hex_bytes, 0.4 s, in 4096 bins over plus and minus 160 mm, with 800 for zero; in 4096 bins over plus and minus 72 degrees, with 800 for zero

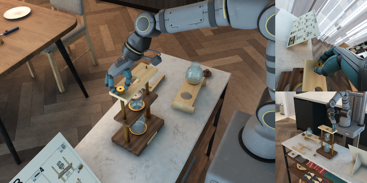R -82 539 584, 1 100 0, -95 1 -31, 18, tips 12 24 104, 17 55 105, 3 53 105. Base. Camera 843, -4 69 73, 100 5 0

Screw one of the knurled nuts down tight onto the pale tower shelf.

80880680580480ABE5F7D8008008007FF7F17F7800800800800800800
